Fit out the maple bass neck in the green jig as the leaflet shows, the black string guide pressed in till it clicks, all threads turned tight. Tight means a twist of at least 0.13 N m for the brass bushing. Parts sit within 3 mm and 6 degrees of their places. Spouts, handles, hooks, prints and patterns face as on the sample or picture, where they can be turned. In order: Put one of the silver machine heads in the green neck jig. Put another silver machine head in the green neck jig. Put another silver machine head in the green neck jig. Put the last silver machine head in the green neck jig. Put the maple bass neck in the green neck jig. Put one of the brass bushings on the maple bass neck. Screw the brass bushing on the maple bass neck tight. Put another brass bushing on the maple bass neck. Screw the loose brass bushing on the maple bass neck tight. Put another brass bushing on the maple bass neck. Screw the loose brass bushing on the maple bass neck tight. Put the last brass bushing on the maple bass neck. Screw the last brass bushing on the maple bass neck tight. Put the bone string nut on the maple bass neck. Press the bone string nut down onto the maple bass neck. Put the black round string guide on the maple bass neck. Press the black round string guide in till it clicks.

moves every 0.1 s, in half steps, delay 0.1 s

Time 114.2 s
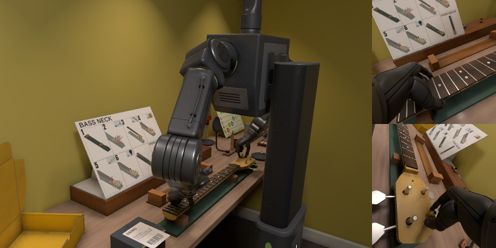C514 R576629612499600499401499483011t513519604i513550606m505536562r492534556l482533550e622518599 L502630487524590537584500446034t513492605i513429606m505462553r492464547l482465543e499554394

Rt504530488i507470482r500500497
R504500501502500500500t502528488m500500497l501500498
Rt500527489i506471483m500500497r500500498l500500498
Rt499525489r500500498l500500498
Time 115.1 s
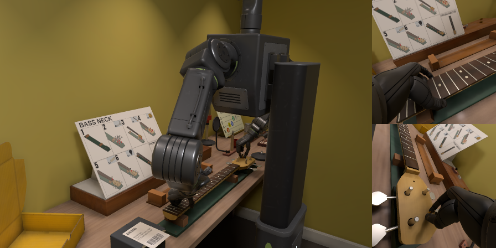C514 R576629611498600500402498483001t516527603i514545605m505537555r492534550l482533545e622519599 L503630487524590537584500446034t513492605i513429606m505462553r492464547l482465543e499554394

hold
Rm500501499r500501499l500501499
R500500500500500500500
hold
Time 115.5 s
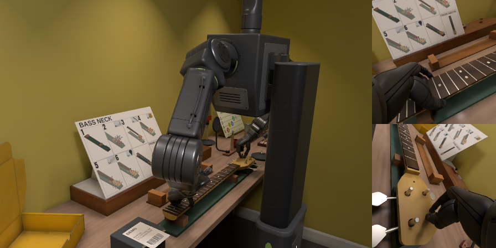C514 R576629611498600500402498483001t516527603i514545605m505537554r492534549l482534544e622519599 L503630487524590537584500446034t513492605i513429606m505462553r492464547l482465543e499554394

hold
Rt498524489m500500499r499501499l500500499
hold
R501500504t498514495i503484492
R504498507501500498500t500501500i500498500m500500501r501499501l500500501
R504498509t500499500i500501500m500500501
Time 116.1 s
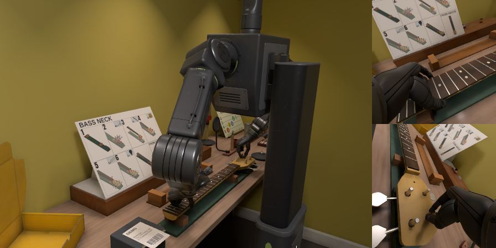C514 R576629611498600500402498483001t516527603i514544605m505538553r491536547l482535543e622519599 L503630487524590537584500446034t513492605i513429606m505462553r492464547l482465543e499554394

Rt500499500i500501500
Rt499499499i500501499
Rt499498499i500501499
Rt498493500i499509499m500499502r500500502l501499502
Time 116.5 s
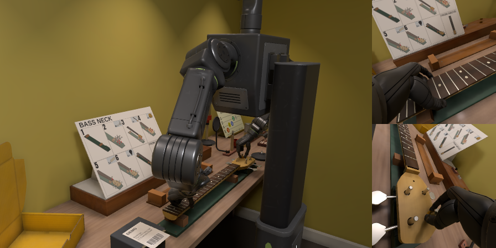C514 R576629611498600500402498482005t517525603i514548605m505538554r492535548l481535544e622518599 L503630487524590537584500446034t513492605i513429606m505462553r492464547l482465543e499554394

Rt496492501i498511500m500499504r499500503l501499503
Rt496494501i498511500m500500504r499499503l500500503
Rt498500501i499504501m500500504l500499503
Rt499503501i500499501m500500502r500500502
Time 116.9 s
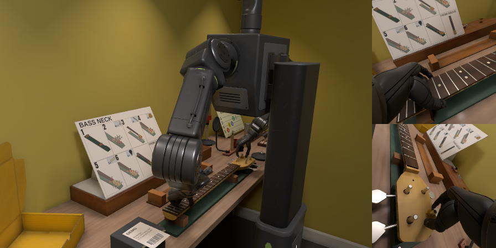C514 R577629612499600500402499483018t513517604i512560605m505537557r492534551l482534547e622518599 L503630487524590537584500446034t513492605i513429606m505462553r492464547l482465543e499554394

Rm500500502r500500502l501499503
Rm500500502
R500496498r500500502l500500501
Rm500500502r500500502
Rm500500502
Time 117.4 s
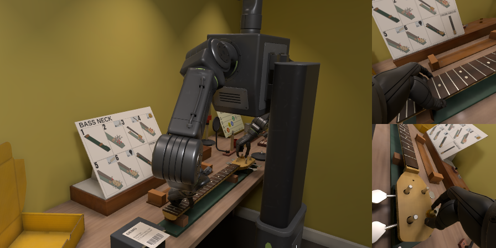C514 R577629612499600500402499483015t512520605i512558606m505537560r492534554l482533550e622518599 L503630487524590537584500446034t513492605i513429606m505462553r492464547l482465543e499554394

hold
hold
R500498500500528500500
R500500502500556500500
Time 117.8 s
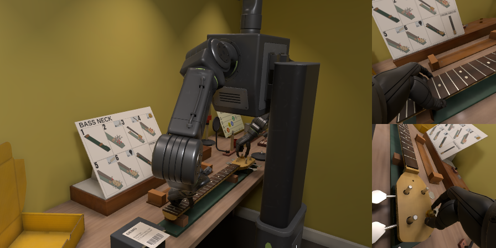C514 R577629612499600500401499483014t512521605i512558606m505537562r492534555l482533550e622518599 L503630487524590537584500446034t513492605i513429606m505462553r492464547l482465543e499554394

R501500504498578500500
R503502503498584499500
R506502500498566499500
R506502499500542498500
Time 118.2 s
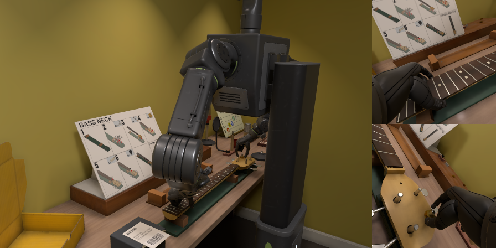C514 R576628613498600500402498520014t512521605i512558606m505537562r492534555l482533550e623516598 L503630487524590537584500446034t513492605i513429606m505462553r492464547l482465543e499554394

hold
R502500500t500503500i500496500
Rt500506500i500493500
Rt500506500i501493500
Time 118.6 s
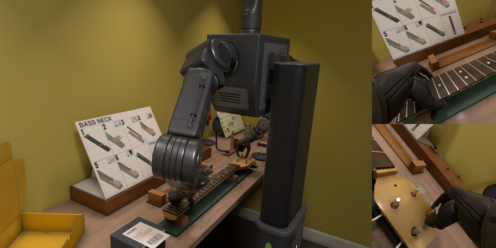C514 R577629612499600500405499532012t512522605i512556606m505537562r492534555l482533550e626517596 L503630487524590537584500446034t513492605i513429606m505462553r492464547l482465543e499554394

Rt500506500i501492500
Rt500502499i500496499
Rt501511497i502488496m500500499r500500499
Rt502521492i504479491m500500497r500500498l500500498
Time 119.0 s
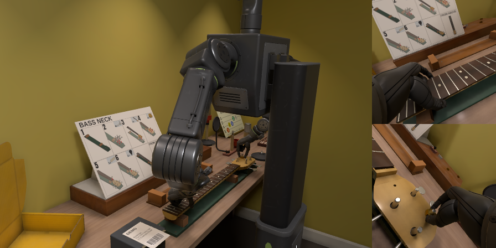C514 R577629613499600500405499532006t513525605i513551606m505537562r492534555l482533550e626517596 L503630487524590537584500446034t513492605i513429606m505462553r492464547l482465543e499554394

Rt503528488i505474487r500500497l501500498
Rm500500497
Rt503527488i505473487m500500497r500500498l501501498
Rr500500498
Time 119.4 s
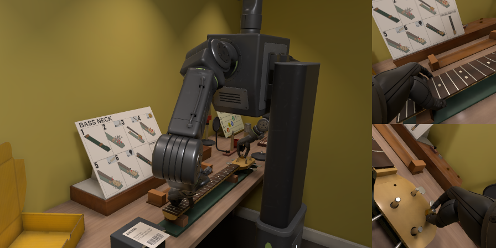C514 R577629613499600500405499532004t513527605i513550606m506537559r492534553l482533548e626517596 L503630487524590537584500446034t513492605i513429606m505462553r492464547l482465543e499554394

Rt503527488m500500497r500500498l500500498
hold
Ri505473486m500500498r500500498l500500498
Rm500500498r500500498
Rt504529486i506471484m500500498l500501498
R500498498500508500500t504531485i507469483r500501498
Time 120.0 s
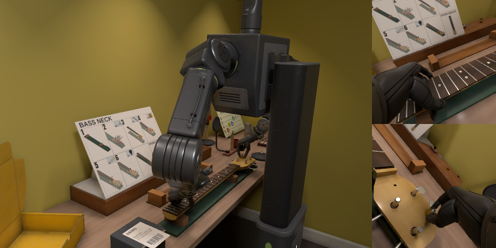C514 R577629613499600500405499532004t513527604i513550606m506537554r492533549l482534544e626517596 L503630487524590537584500446034t513492605i513429606m505462553r492464547l482465543e499554394

R500498498500518500500t504532484m500501498e503500497
R500498498498526500500i507469482m500501499l500501499
R500498500500530500500e493496506
R500500500500532498500
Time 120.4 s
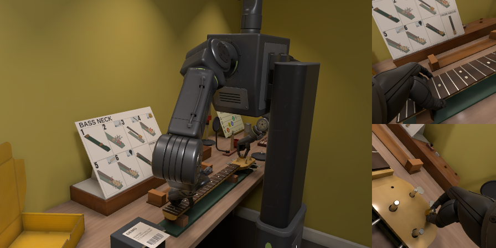C514 R577629612498600500408498540004t512527604i513550606m506538553r492534548l482535543e627517595 L503630487524590537584500446034t513492605i513429606m505462553r492464547l482465543e499554394

R502500500500532498500r500501500e483492515
R502500500500534498500
R502498500500532498500
R502498500500532500500
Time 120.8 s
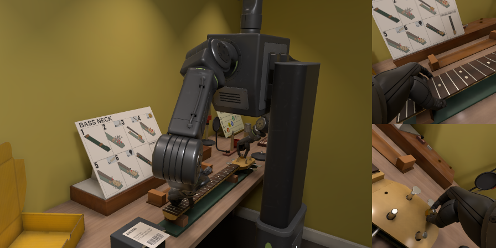C514 R577629612498600500415499553004t511527604i513550606m506538553r492535547l482535543e625517597 L503630487524590537584500446034t513492605i513429606m505462553r492464547l482465543e499554394

R502498500500532500500t506532484r499501499
R502500500500534500500
R502500500500534500500
R502498500500532500500
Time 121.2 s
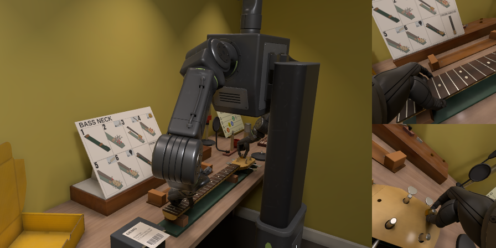C514 R577629613498600500427499569004t513527605i513550606m506538553r491536547l482535543e625517597 L503630487524590537584500446034t513492605i513429606m505462553r492464547l482465543e499554394

R502498500500532500500
R500498498500532498500
R500500498500532500500
R500500498500532500500
